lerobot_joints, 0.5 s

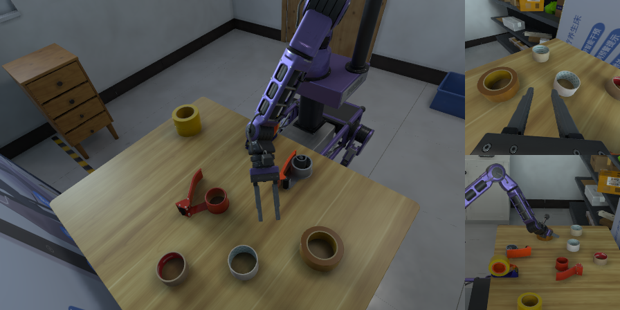R joints -35 52 -27 107 -49 -48 -139, 622 248 101, 58 58 -57, 70 -71 -1, 37. Torso joints 65. Camera 916 480 780, -44 -51 -74, -67 73 -11
{"j1.pos": -34.7, "j2.pos": 51.5, "j3.pos": -27.2, "j4.pos": 106.9, "j5.pos": -49.0, "j6.pos": -48.1, "j7.pos": -139.2, "grip.pos": 46, "t1.pos": 64.6}

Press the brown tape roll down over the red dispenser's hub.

{"j1.pos": -43.8, "j2.pos": 53.0, "j3.pos": -24.6, "j4.pos": 104.9, "j5.pos": -38.1, "j6.pos": -42.0, "j7.pos": -142.0, "grip.pos": 46, "t1.pos": 64.6}
